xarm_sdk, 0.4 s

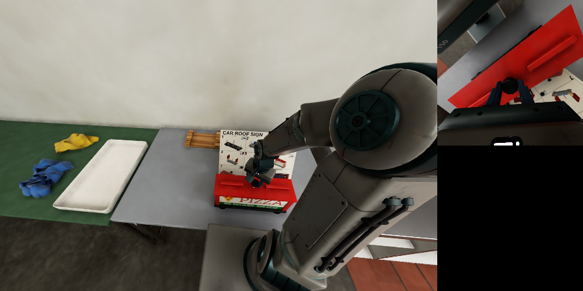R 346 33 194, 0 0 -100, 50 87 0, 33. Base. Camera 3 159 782, 68 8 -73, 11 -99 0
arm.set_servo_cartesian([345.8, 33.1, 193.8, -179.9, 0.2, 150.0])
arm.set_gripper_position(259)
base.move(0.0, 0.0, 0.0)

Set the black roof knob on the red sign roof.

arm.set_servo_cartesian([345.9, 33.2, 187.4, -179.9, 0.2, 150.0])
arm.set_gripper_position(3)
base.move(0.1, 0.0, 0.0)
